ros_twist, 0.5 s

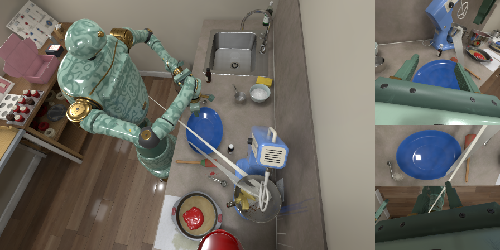R 471 -34 1242, 1 -1 -100, 24 -97 1, 33. L 403 179 1167, 76 -62 -21, -63 -78 0, 77. Base. Camera 636 -556 2130, -19 43 -88, 97 20 -12

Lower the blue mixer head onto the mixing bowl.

right_twist: {linear: {x: 0.000, y: 0.000, z: 0.000}, angular: {x: 0.00, y: 0.00, z: 0.00}}
right_gripper: {position: 0.033}
left_twist: {linear: {x: 0.000, y: 0.000, z: 0.000}, angular: {x: 0.00, y: 0.00, z: 0.00}}
left_gripper: {position: 0.077}
cmd_vel: {linear: {x: 0.017, y: -0.023}, angular: {z: 0.000}}
